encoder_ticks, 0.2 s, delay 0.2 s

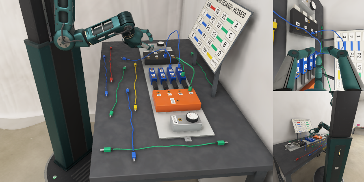R joints -40 -16 128 41 -101 11, 227 309 175, 23 83 -51, 81 13 58, 25, tips 0 -20 152, 18 10 152, -18 10 153. Torso joints 791. Base. Camera 885 -654 647, -51 67 -54, 79 61 0
1590,1869,3500,2512,897,2168,25,0,-20,152,18,10,152,-18,10,153,791,0,0,2048

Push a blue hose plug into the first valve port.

1591,1870,3500,2512,896,2168,25,0,-20,152,18,10,152,-18,10,153,791,47,6,2208
